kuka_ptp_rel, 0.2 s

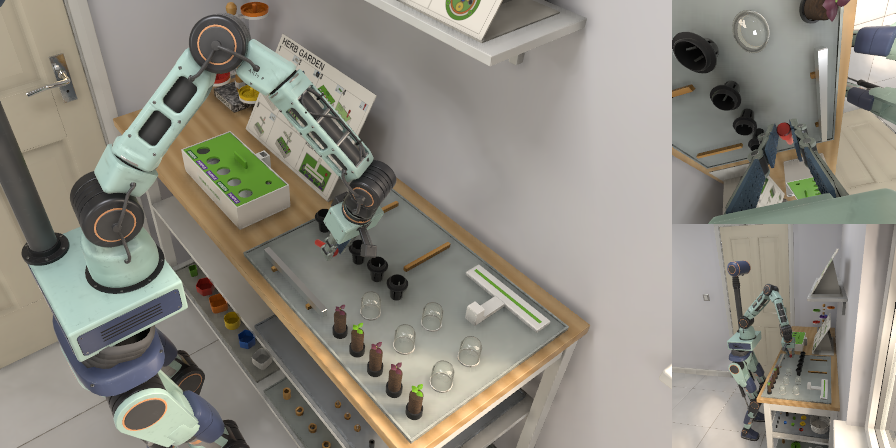R joints 6 39 -36 107 46 67 23, 429 -146 104, 1 42 -91, -100 1 -1, 23. Torso joints 409. Base. Camera -151 -935 1058, 44 60 -67, 80 -60 0

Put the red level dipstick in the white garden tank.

PTP_REL {A1 -11.69, A2 -7.88, A3 -4.16, A4 4.70, A5 -6.28, A6 -6.26, A7 10.65}
GRIP(17.1)
